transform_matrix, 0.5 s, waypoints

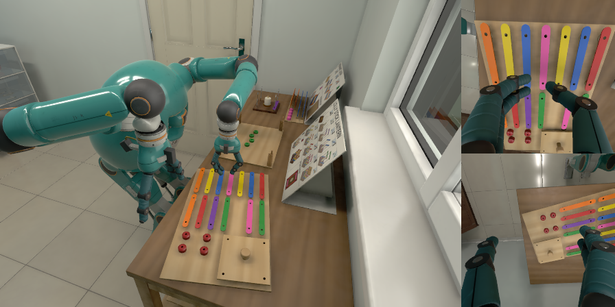R 365 -471 251, 0 0 -100, 0 100 0, 126, tips 0 -75 146, 12 74 147, -12 74 147. L 420 -152 94, 0 0 -100, 98 19 0, 23, tips 0 21 146, 12 -19 147, -12 -20 147. Base. Camera 643 -831 666, -24 78 -57, 95 31 3
right matrix: -1.000 0.001 0.000 0.365 0.001 1.000 -0.001 -0.471 0.000 -0.001 -1.000 0.251; gripper: 0.126; thumb: 0.000 -0.075 0.146; index: 0.012 0.074 0.147; middle: -0.012 0.074 0.147
left matrix: -0.188 0.982 -0.002 0.420 0.982 0.188 0.001 -0.152 0.002 -0.002 -1.000 0.094; gripper: 0.023; thumb: 0.000 0.021 0.146; index: 0.012 -0.019 0.147; middle: -0.012 -0.020 0.147
base: 0.000 0.000 0.000

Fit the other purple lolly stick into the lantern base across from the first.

right matrix: -1.000 0.001 0.000 0.365 0.001 1.000 0.000 -0.471 0.000 0.000 -1.000 0.251
left matrix: -0.208 0.978 -0.004 0.414 0.978 0.208 -0.002 -0.248 -0.002 -0.004 -1.000 0.060; gripper: 0.022; thumb: 0.000 0.020 0.146; middle: -0.012 -0.019 0.147
